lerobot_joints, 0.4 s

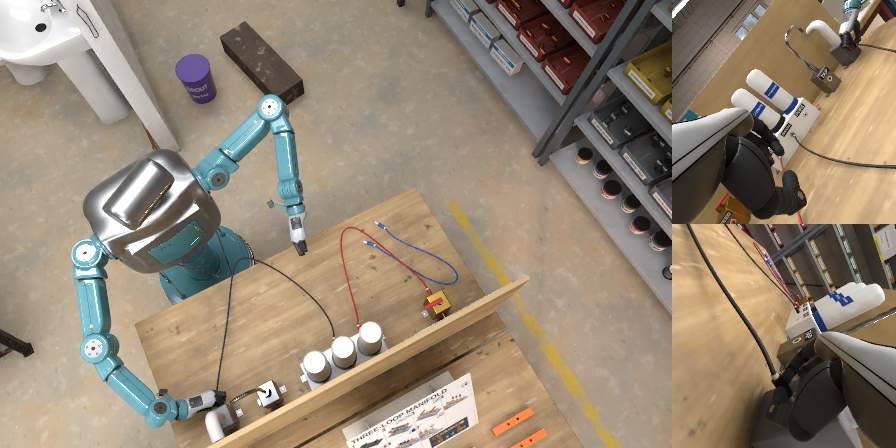R joints 90 32 -82 45 131 -55 -90, 705 -197 46, 31 19 -93, 17 95 25, 1, tips 19 35 106, 19 58 107, 7 45 62. L joints 39 110 -30 132 79 -19 17, 478 340 179, 36 -5 -93, -81 47 -34, 14, tips 18 -27 106, 17 -67 108, 6 -43 74. Torso joints 201. Base. Camera 1064 106 1897, -32 21 -93, 61 79 -3
{"right_j1.pos": 90.2, "right_j2.pos": 31.7, "right_j3.pos": -81.9, "right_j4.pos": 45.4, "right_j5.pos": 131.4, "right_j6.pos": -54.9, "right_j7.pos": -89.6, "right_grip.pos": 1, "right_thumb_x.pos": 18.7, "right_thumb_y.pos": 35.5, "right_thumb_z.pos": 106.0, "right_index_x.pos": 19.2, "right_index_y.pos": 58.2, "right_index_z.pos": 107.5, "right_middle_x.pos": 6.6, "right_middle_y.pos": 44.9, "right_middle_z.pos": 62.2, "left_j1.pos": 38.6, "left_j2.pos": 110.4, "left_j3.pos": -30.3, "left_j4.pos": 132.4, "left_j5.pos": 79.4, "left_j6.pos": -19.5, "left_j7.pos": 16.8, "left_grip.pos": 14, "left_thumb_x.pos": 17.7, "left_thumb_y.pos": -26.6, "left_thumb_z.pos": 105.9, "left_index_x.pos": 17.2, "left_index_y.pos": -67.2, "left_index_z.pos": 108.1, "left_middle_x.pos": 6.4, "left_middle_y.pos": -43.3, "left_middle_z.pos": 73.7, "t1.pos": 201.2, "forward.pos": 0.0, "left.pos": 0.0, "turn_left.pos": 0.0}

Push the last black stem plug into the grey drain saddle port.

{"right_j1.pos": 90.3, "right_j2.pos": 30.7, "right_j3.pos": -81.5, "right_j4.pos": 43.1, "right_j5.pos": 131.6, "right_j6.pos": -55.8, "right_j7.pos": -90.5, "right_grip.pos": 0, "right_thumb_x.pos": 19.0, "right_thumb_y.pos": 48.4, "right_thumb_z.pos": 99.0, "right_index_x.pos": 20.7, "right_index_y.pos": 45.7, "right_index_z.pos": 100.0, "right_middle_x.pos": 6.6, "right_middle_y.pos": 44.9, "right_middle_z.pos": 62.6, "left_j1.pos": 38.5, "left_j2.pos": 110.3, "left_j3.pos": -30.2, "left_j4.pos": 132.4, "left_j5.pos": 79.3, "left_j6.pos": -19.6, "left_j7.pos": 16.8, "left_grip.pos": 14, "left_thumb_x.pos": 17.5, "left_thumb_y.pos": -26.5, "left_thumb_z.pos": 106.4, "left_index_x.pos": 17.2, "left_index_y.pos": -66.6, "left_index_z.pos": 107.8, "left_middle_x.pos": 6.3, "left_middle_y.pos": -43.3, "left_middle_z.pos": 73.1, "t1.pos": 201.3, "forward.pos": 0.0, "left.pos": 0.1, "turn_left.pos": 0.0}
